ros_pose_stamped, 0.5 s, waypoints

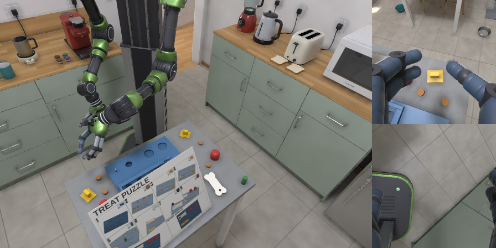R 278 -205 809, 32 -22 -92, 21 -93 29, 126, tips 0 -75 146, 12 74 147, -12 74 147. L 652 -13 1081, 74 -31 -59, -48 -87 -14, 30, tips 0 24 145, 12 -23 146, -12 -23 146. Base. Camera 1149 434 1826, -70 -9 -71, -16 99 4
right_pose: {position: {x: 0.2777, y: -0.2052, z: 0.8094}, orientation: {x: 0.972, y: 0.129, z: 0.147, w: 0.130}}
right_gripper: {position: 0.1261}
right_thumb: {thumb_x: 0.0000, thumb_y: -0.0749, thumb_z: 0.1456}
right_index: {index_x: 0.0115, index_y: 0.0737, index_z: 0.1467}
right_middle: {middle_x: -0.0115, middle_y: 0.0737, middle_z: 0.1467}
left_pose: {position: {x: 0.6519, y: -0.0131, z: 1.0813}, orientation: {x: 0.856, y: -0.254, z: 0.448, w: 0.051}}
left_gripper: {position: 0.0304}
left_thumb: {thumb_x: 0.0000, thumb_y: 0.0242, thumb_z: 0.1452}
left_index: {index_x: 0.0115, index_y: -0.0232, index_z: 0.1464}
left_middle: {middle_x: -0.0115, middle_y: -0.0232, middle_z: 0.1464}
base: {forward: 0.0000, left: 0.0000, turn_left: 0.000}

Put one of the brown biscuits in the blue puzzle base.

right_pose: {position: {x: 0.2780, y: -0.2052, z: 0.8093}, orientation: {x: 0.972, y: 0.129, z: 0.147, w: 0.130}}
right_thumb: {thumb_x: 0.0000, thumb_y: -0.0748, thumb_z: 0.1456}
right_index: {index_x: 0.0115, index_y: 0.0736, index_z: 0.1468}
right_middle: {middle_x: -0.0115, middle_y: 0.0736, middle_z: 0.1468}
left_pose: {position: {x: 0.6190, y: -0.0223, z: 0.8894}, orientation: {x: 0.873, y: -0.247, z: 0.420, w: -0.025}}
left_gripper: {position: 0.0307}
left_thumb: {thumb_x: 0.0000, thumb_y: 0.0245, thumb_z: 0.1453}
left_index: {index_x: 0.0115, index_y: -0.0238, index_z: 0.1469}
left_middle: {middle_x: -0.0115, middle_y: -0.0238, middle_z: 0.1469}
base: {forward: -0.0002, left: 0.0000, turn_left: 0.000}
